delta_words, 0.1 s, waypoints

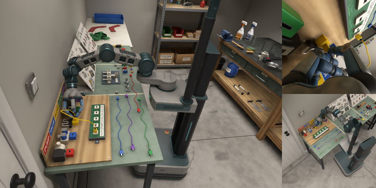R -334 761 781, 20 69 -70, 23 -72 -65, 0, tips 0 21 129, 11 0 155, 0 -19 96, -16 0 157. Base. Camera 834, 5 59 80, 100 -8 0

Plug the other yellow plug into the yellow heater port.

R down 3 tipaway 0 open 1t500507493i513500501m500495502r495500499 B500500500
